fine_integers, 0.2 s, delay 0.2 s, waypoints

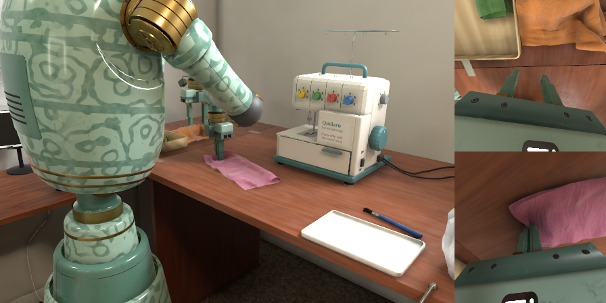R 442 18 13, 1 -4 -100, -20 -98 4, 2. L 484 189 100, -1 0 -100, 98 -21 -1, 46. Base. Camera -355 -870 416, 65 69 -31, 73 -68 0
44238,1846,1328,30828,-3061,189,183,48389,18874,9994,-24425,-19644,82,4563,0,0,0

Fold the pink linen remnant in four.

44187,1566,1831,30805,-3060,125,391,48413,18861,9977,-24421,-19641,85,4563,-1,3,-3
